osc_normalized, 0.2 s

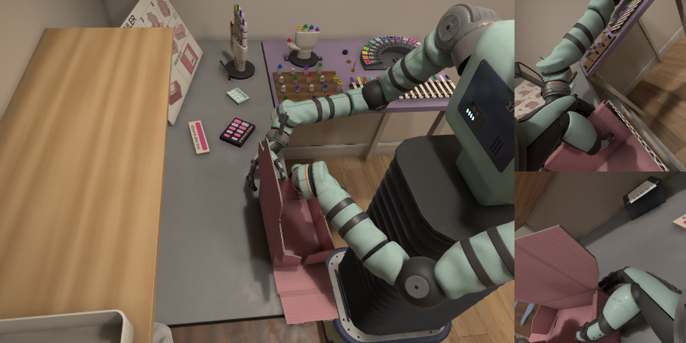R 492 -107 70, -12 97 -21, 90 2 -43, 70, tips 12 -2 104, 18 81 105, 4 81 105. L 412 -103 34, 6 -4 -100, -3 100 -4, 16, tips 16 -27 103, 18 -55 105, 4 -56 105. Base. Camera 625 476 837, -11 -62 -77, -99 11 5

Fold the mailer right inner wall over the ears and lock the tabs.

[-0.002, 0.005, 0.002, 0.000, 0.000, 0.000, -0.75, 0.000, 0.000, 0.000, 0.000, 0.000, 0.000, 0.000, 0.000, 0.000, 0.000, 0.000, 0.000, 0.000, 0.000, 0.000, 0.97, 0.000, 0.000, 0.000, 0.000, 0.000, 0.000, 0.000, 0.000, 0.000, 0.000, 0.000, 0.000]
